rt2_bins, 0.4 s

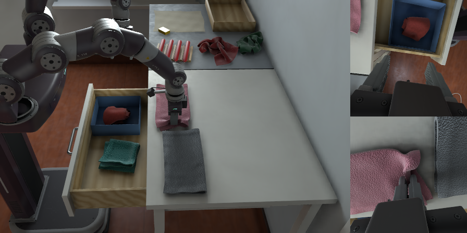R 557 -39 155, 0 5 -100, -1 -100 -5, 7. L 347 244 273, -5 -27 -96, -100 3 4, 69. Base. Camera 493 -956 1015, 5 74 -67, 100 -5 2

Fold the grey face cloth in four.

0 128 126 128 128 128 128 202 128 128 128 128 128 128 68 128 128 128
